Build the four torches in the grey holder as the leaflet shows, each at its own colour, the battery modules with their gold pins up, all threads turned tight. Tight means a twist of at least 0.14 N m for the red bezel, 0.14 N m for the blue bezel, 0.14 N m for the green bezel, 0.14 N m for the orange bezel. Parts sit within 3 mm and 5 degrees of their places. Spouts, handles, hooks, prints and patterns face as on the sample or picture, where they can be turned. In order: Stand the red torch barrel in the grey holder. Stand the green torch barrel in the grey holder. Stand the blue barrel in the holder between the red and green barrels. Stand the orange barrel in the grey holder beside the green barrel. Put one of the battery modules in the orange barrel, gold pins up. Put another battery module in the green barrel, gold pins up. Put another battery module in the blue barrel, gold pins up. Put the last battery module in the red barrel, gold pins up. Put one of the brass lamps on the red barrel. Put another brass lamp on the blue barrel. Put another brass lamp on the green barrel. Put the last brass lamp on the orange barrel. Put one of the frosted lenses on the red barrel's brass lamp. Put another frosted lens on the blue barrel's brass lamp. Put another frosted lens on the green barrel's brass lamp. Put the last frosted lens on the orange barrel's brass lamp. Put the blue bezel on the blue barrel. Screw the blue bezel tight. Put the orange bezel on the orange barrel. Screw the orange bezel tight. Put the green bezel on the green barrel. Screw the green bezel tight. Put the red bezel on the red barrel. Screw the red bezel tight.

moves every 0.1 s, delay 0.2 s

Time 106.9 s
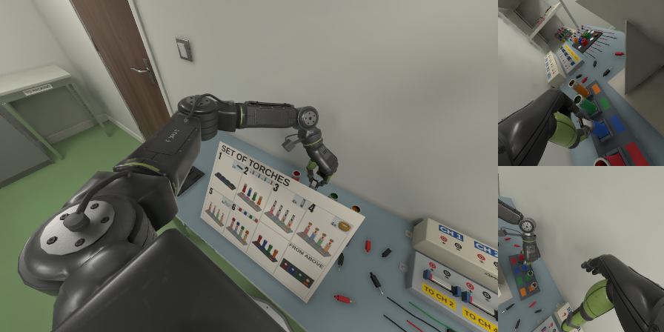C547 R596522302500600500514500599096t515488623i521606624m504606625r487607622l472604602e613524225 L555622345500600501426499567004t515467624i516441625m507455562r490457556l478459551e468561346 E538547

Lt501492498i501507498
Lt499500500i500501500
Lt500502500i500498500
L498498499t500504500i500496500
L493492502500498500500t501505500i500494500m500500502r500501502l500501501
L485485506500496500500t500504500m500503504r500504503l500502505
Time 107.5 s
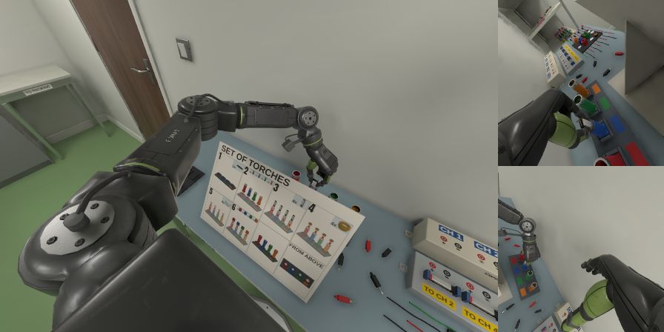C547 R596522302500600500514500599096t515488623i521606624m504606625r487607622l472604602e613524225 L555622345500600501426499567007t515469624i515439625m507455562r490457556l478459551e468561346 E538547

L470483512500492500500t500502500m500501505r500501505l501502505e470487503
L456485518500488500500m499500506r500501503l501502504
L447488522500485500500m499500506r500499505l501500504
L445490524500484500500m500500505
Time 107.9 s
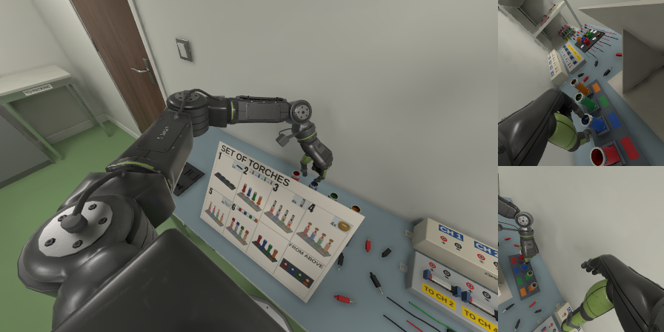C547 R596522302500600500514500599096t515488623i521606624m504606625r487607622l472604602e613524225 L548617348500600501422499562013t515474624i515433626m507457566r490460559l478461555e459557347 E538547

L445492524499483500500m500501503r500499503l500500502e449493489
L446493525499482500500m500500502r500500502l500500501
L447494526500481500500l500500501
L446496526500480501500r500501501
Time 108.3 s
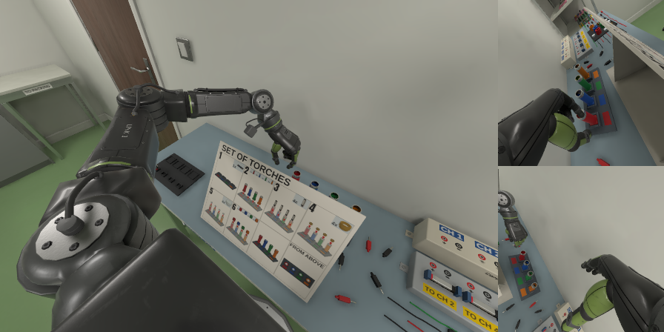C547 R596522302500600500514500599096t515488623i521606624m504606625r487607622l472604602e613524225 L525613359500600501409500541014t515474624i516433626m506457573r490459564l479461559e436554344 E538547

L447496526500477501500r500501501
L447497527500472500500m500500501
L450498521500469500500
L452499515500467501500
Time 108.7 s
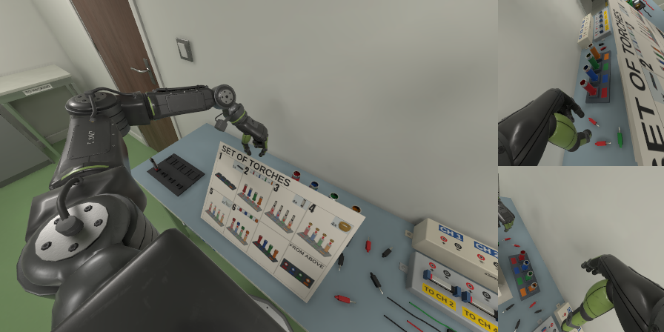C547 R596522302500600500514500599096t515488623i521606624m504606625r487607622l472604602e613524225 L502612371500600501401500511014t515474624i516433626m506457574r490459566l478461560e416554335 E538547

L454497508500466501500
L454495503501465500500
L453495500501465500500
Re500501501 L451497498500465500500e476503467
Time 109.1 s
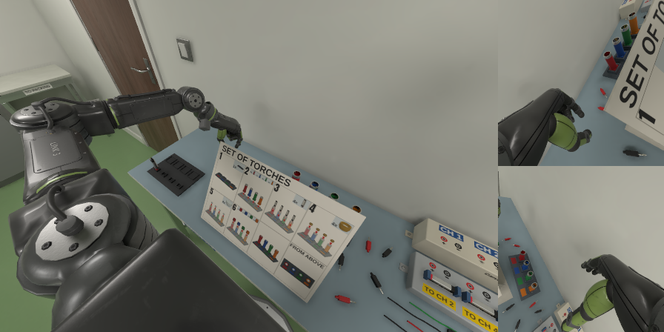C547 R596522302500600500514500599096t515488623i521606624m504606625r487607622l472604602e614524225 L480611379499600500408499462014t515474624i516433626m506457574r490460566l479461560e401554323 E538547

L450499499500465500500
L449501501500465500500
L447506503500466500500
L446510505500465500500
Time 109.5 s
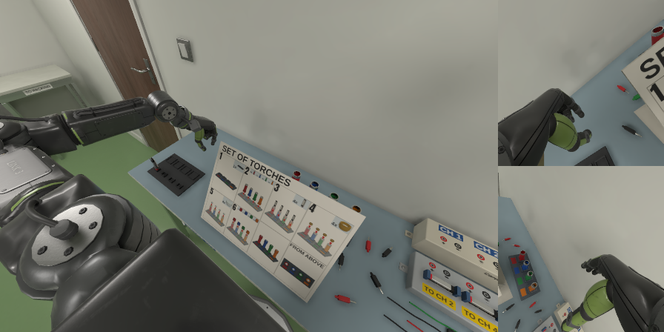C547 R596522302500600500514500599096t515488623i521606624m504606625r487607622l472604602e614525226 L459611380500600500440500420014t515474624i516433626m506457574r490460566l479461560e390555308 E538547

L446513506500465500500e494502485
L446514507500465500500e498504493
L449514507500465500500e499502497
L451513507500465501500e501501502
